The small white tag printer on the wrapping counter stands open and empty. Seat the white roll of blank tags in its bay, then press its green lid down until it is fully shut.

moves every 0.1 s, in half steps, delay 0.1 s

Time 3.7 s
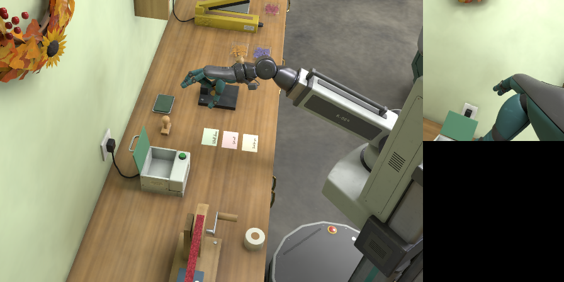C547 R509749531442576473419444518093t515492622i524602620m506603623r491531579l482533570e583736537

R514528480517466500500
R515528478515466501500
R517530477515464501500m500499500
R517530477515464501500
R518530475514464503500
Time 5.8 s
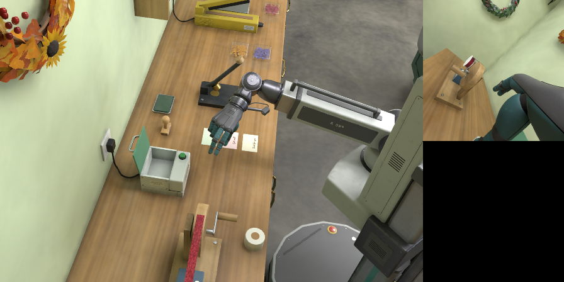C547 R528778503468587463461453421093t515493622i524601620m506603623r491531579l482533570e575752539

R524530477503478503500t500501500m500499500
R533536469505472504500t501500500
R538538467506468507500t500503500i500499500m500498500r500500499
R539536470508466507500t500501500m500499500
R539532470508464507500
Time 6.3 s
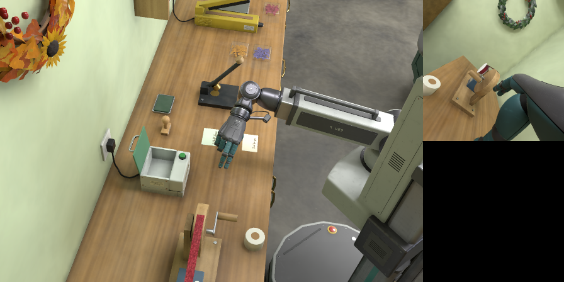C547 R535786495472588461480455413093t515493622i524601620m506602623r491531579l482533570e575758535

R538528472510464508500i500503499
R538526472512466509500i500500501
R537524469512466509500t500504500i500501500m500497500r500500499
R537524464512466509500t500509501i500497501m500495501r500499497l501499497
R535524457514466509500t500499500i500499500m501500500r500500499l500500501
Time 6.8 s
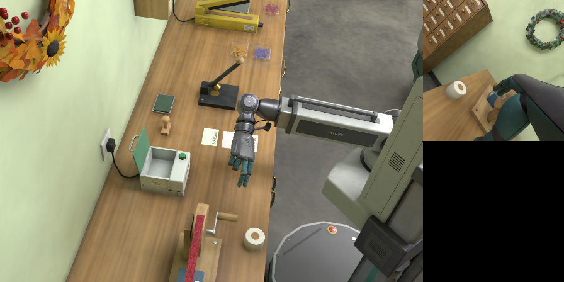C547 R546794486477590462514464408091t515495622i524601620m506601623r491531578l482532570e574761528

R535528447515468510500t500497500m500502500l500500501
R535532434515468510500r500501501
R533536427516470508500
R528538425516476508500t500502500i500497501m500498500
R521534431512480507500t500499500i500499501m501500500
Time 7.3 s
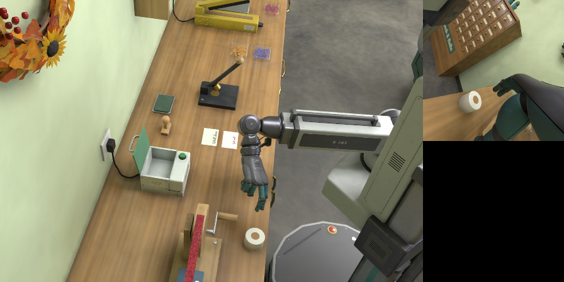C547 R555803470479593469544481413090t515495622i524600620m506600623r491531578l481532570e575763510

R516526444509486505500m500501500
R511516466506492502500i500501500m500501500
hold
hold
hold
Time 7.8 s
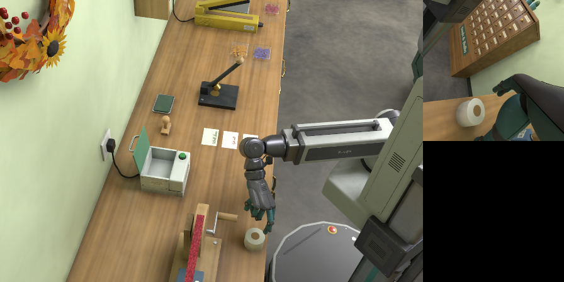C547 R559810457479594475555490417091t515494622i524599620m506600623r491532578l481532570e576766496

hold
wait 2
R500498504
hold
hold
R501502503t500499500
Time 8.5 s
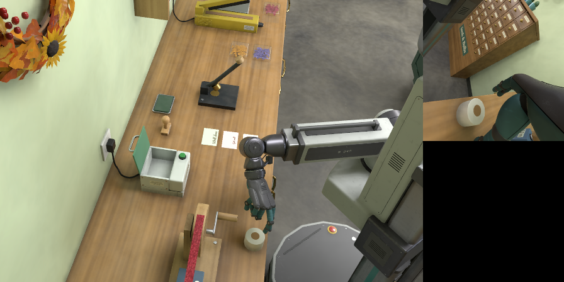C547 R559810457479594474555490417091t515494622i524599620m506600623r491532578l481532570e576766496

R501514496t500501500i500499500
R502528488t500506501i500497501m500497500r500499498l501500499
R504542484t500500499i500499500m500499500r500499500l501500501
R502550482t500502500i500499501m500497500r499500500
R501550485t500501500r499500500l500500501
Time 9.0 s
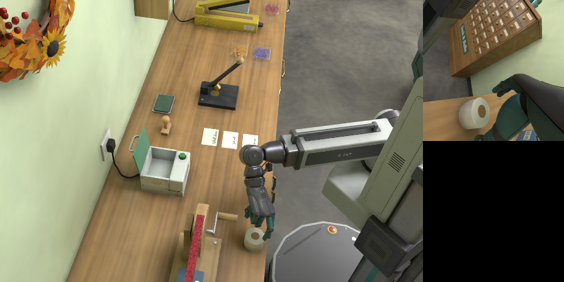C547 R560818454479594474555490417087t515497622i524598621m506599623r492531578l482532570e576771494

R499548491t500510501i500496501m500494500r500499497l501500498
R497540497t500502500i500498501m500498500r500500499l500501500
R498532499t500502499i500497501m500497500
R499518502t500502500i500498501m500497500
Rt500512500i500493501m500493500r500499497l501499498
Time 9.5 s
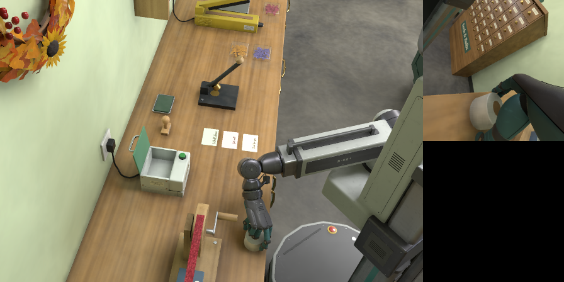C547 R559829451479594474555489417078t515501622i524594622m506594623r491531578l481532570e575781492

Rt500500499i500499500m500500499r501500500l501500501
Rt500505500i500496501m500496500r500500499l501500500
Rt500496500i500496501m500499500r500501501l501501502
Rt500501500i500492500m500494500
Rt500504500i501500500m500493500
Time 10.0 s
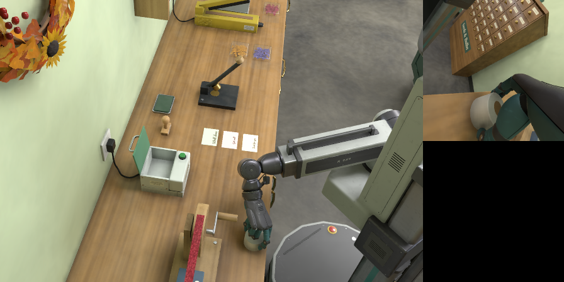C547 R559829451479594474555490417067t515506622i524588623m506589623r491532578l482532570e575781492

Rt500508500i500503500m500490500
Rt500510500m500495500
Rt500503499i499495500m500498499r500499499
Rt500512499i499490501m500493499r500499496l501499497
Rt501519497i499486500m500487498l501499496
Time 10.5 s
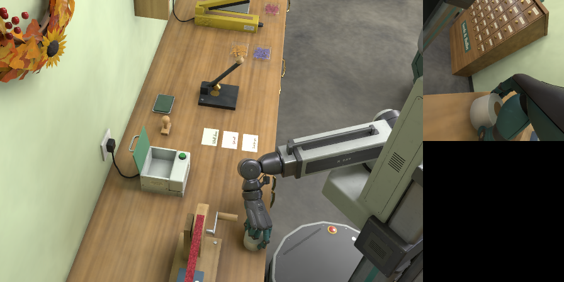C547 R559829451479594474555490417061t515510622i523586623m506585623r491532578l482532570e575781492

Rt501521497i500490500m500487498r500499496l502499496
Rt501523496i500490500m500487498r500499496l502500496
Rr500499496l502500496
Rr500499496l501499496
Rr500499496l500499496
hold
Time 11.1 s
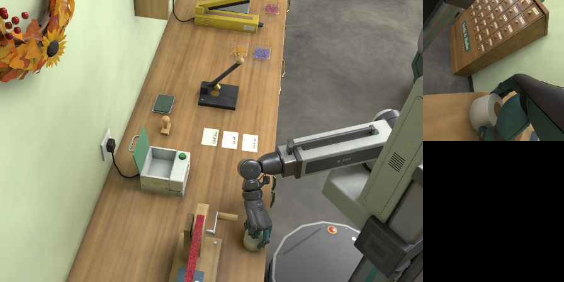C547 R559829451479594474555490417058t515511622i524583623m506583623r492530571l484531562e575781492

R499496504r500499496l501500497
R489484517500502500500t502523496r500499496
R477472534500504500500
R464460546500510500500r500500496l500501499
R451450557500518500500
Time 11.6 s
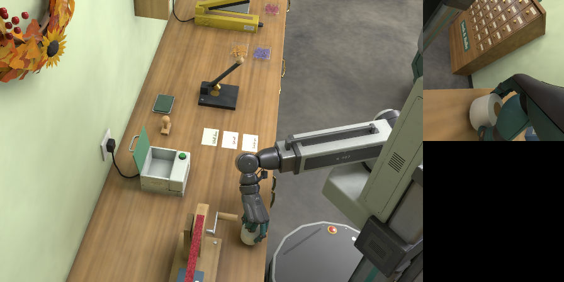C547 R555825456478594475553490416058t516511622i524583623m506583623r492528567l484530558e574779494

R442446559500526500500
R435448559500534500500
R434454557500538500500
R438458554499538502500
R437464549501538503500
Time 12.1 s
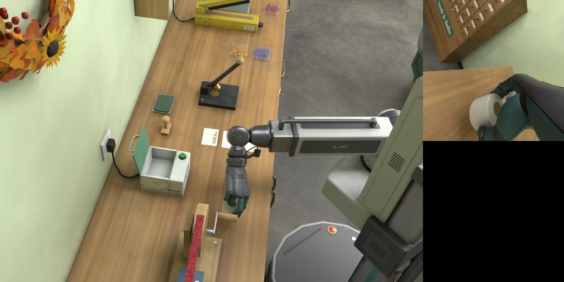C547 R537810473472594483523489403058t516510622i524583623m506583623r492529565l483531557e566766509

R435468549502538501500
R435470549500538500500
R433472550499538502500
R427476552501538503500
R422478554501538503500
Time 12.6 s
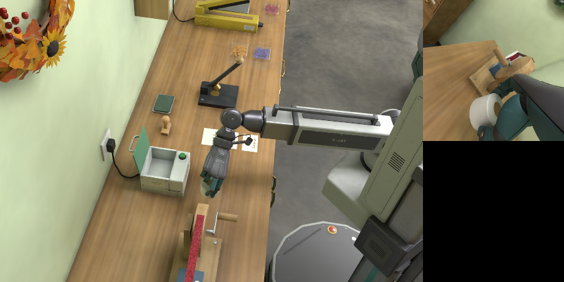C547 R520803485468595493491489401058t516510622i524583623m506583623r492529565l483531557e560761516

R416482559501538503500
R413486562500534500500
R413492564500530500500
R413496564501526503500
R417500563501518503500
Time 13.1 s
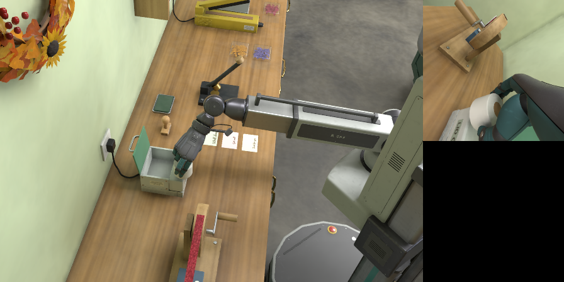C547 R496799501468595503461490409058t516510622i524583623m506583623r492529565l483531557e547757524

R425504560501512503500
R439506550501508503500
R454506538
R475504521500502500500
hold
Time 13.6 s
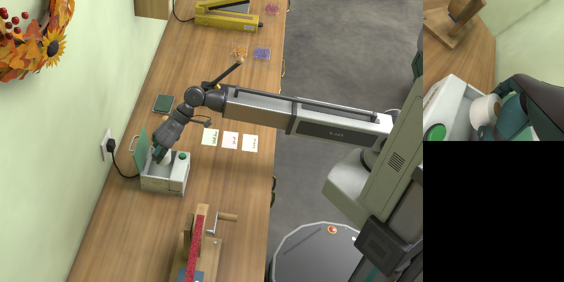C547 R479801514467594506453490412058t516510622i524583623m506583623r492529565l483531557e531758534

hold
hold
R501498503
R497508503
R490526505t500523496i498490500r500500498
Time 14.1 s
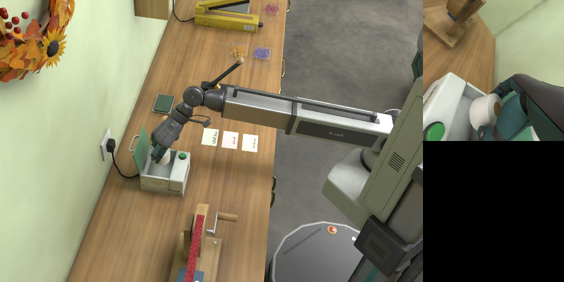C547 R479801514468594506453490412058t516510622i524583623m506583623r492529565l483531557e530758534

R487546506
R492560504
R499560502
R501552503
R503540503
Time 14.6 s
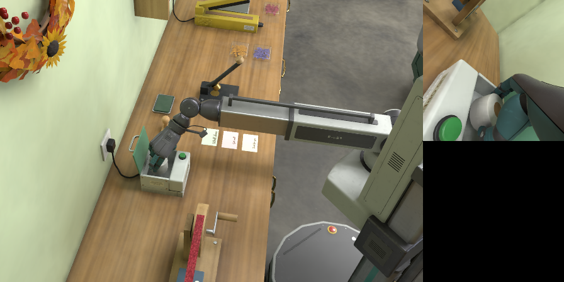C547 R477816515468594506453490412058t515510622i523583623m506583623r492529565l483531557e528771534

R501532503
R501520503t500512499i500495500m500493499r500500499
R501508503t500501500i500501500m500501500r500500501l500500501
R501500503t500499500r499500500l500500499
Rr500500499l501500500
Rt500499500i499500500m500501500r500500499l501500500
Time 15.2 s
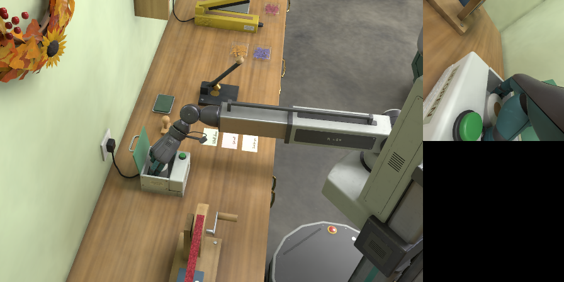C547 R477821515468594507453490412061t515509623i523585623m506585623r492529565l483531556e528775534

Rt500499500i500501500
R501500503t500495500i500505500m500505500r500500501l500500501
Ri500507499m500505500r500500503l499500505
Rt500498499r499502509l500499507
Ri500502500l499501507
Rr499501506l500500506
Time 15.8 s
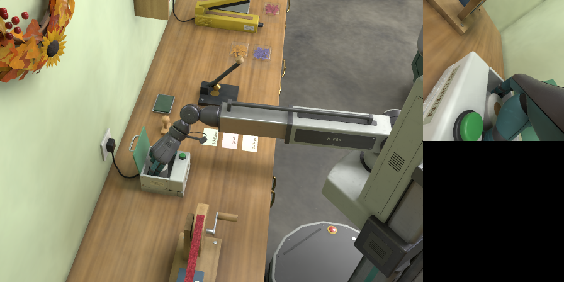C547 R477821515468594507453490412072t515504622i523591622m506590623r492529569l483531560e528775534

Ri501498500r500501505l500502507
Rl500501506
Ri500499500l500501503
Rl500501502
R499486502
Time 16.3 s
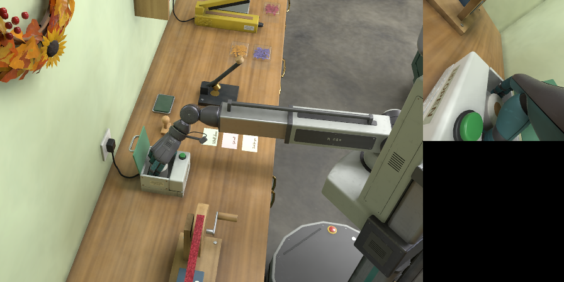C547 R477821515468594506453490412070t515505622i524590622m506590623r492531578l482532569e528775534

R499464502
R499442502502498501500t500498501i500502500m500502500l500500501
R497424503503496503500
R492410504507490505500t500497500i500503500m500503500
R485402505512482507500t500495500i500505499m500506500
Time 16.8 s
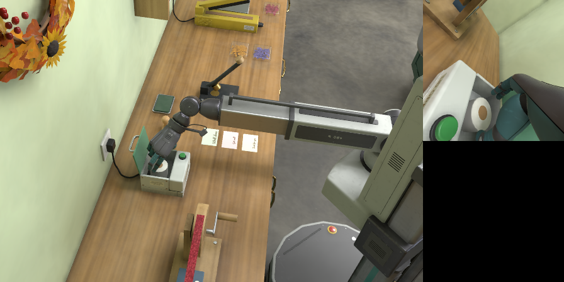C547 R477810515466594507454491411073t515503622i524592622m506591623r492531578l482532570e528765534

R474402507516480508500t500497500i500503500m500503500
R456408509514482507500t500495500i500505499m500505500
R436424512511486506500t500493500i500506498m500507500
R417448516505492504500t500491500i500508498m500509500
R420482515
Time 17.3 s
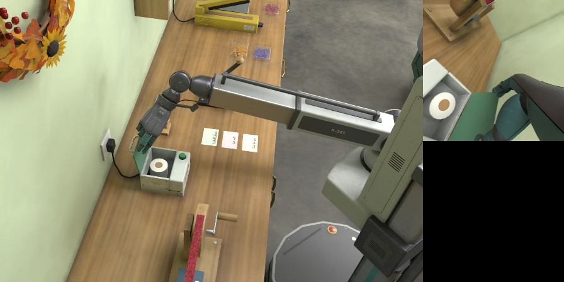C547 R466785516459590513470500405087t515497622i524598621m506599623r492531578l482532570e517743535

R438518513
R462544510
R483552506
R497540503
R501518503
